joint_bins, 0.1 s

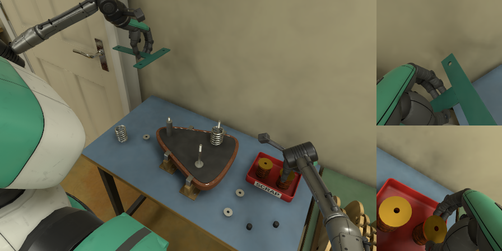R joints 105 65 -110 92 64 -49 51, 605 -359 873, -1 0 -100, 99 -17 -1, 41, tips 15 18 124, 24 73 126, 7 74 125, -10 40 65, -21 39 59. L joints 109 47 -77 86 73 -82 37, 622 228 1117, 0 0 -100, -100 0 0, 24, tips 15 -28 124, 24 -67 125, 6 -68 126, -10 -43 56, -22 -42 51. Torso joints 226. Base. Camera 37 -315 1514, 63 37 -69, 53 -85 2

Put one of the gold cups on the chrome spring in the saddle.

132 128 125 129 130 127 128 67 128 129 128 128 127 128 128 127 128 128 128 128 128 128 128 128 128 128 128 128 128 128 26 128 128 128 128 128 128 128 128 128 128 128 128 128 128 128 128 128 128 128
